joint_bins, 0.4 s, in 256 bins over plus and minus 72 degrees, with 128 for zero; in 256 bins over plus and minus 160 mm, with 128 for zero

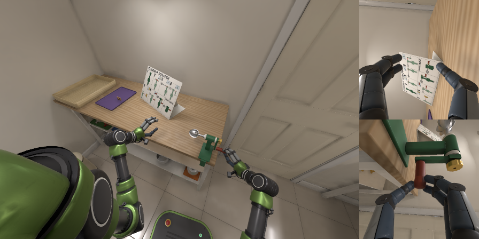R joints 12 -14 125 33 -79 -51, 521 -140 910, 76 64 -8, 1 11 99, 15, tips 0 -16 145, 12 18 145, -12 14 146. L joints 35 -3 130 40 -98 -48, 534 299 1002, 88 -48 -6, -3 7 -100, 70, tips 0 45 145, 12 -43 147, -12 -42 146. Torso joints 543. Base. Head 16 46. Camera 110 23 1550, 67 19 -72, 28 -96 0

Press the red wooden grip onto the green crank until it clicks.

122 128 128 124 130 133 1 128 130 126 128 127 128 128 127 127 128 128 128 128 128 128 142 128 128 128 128 128 128 128 128 128 128 128 128 128 128 128
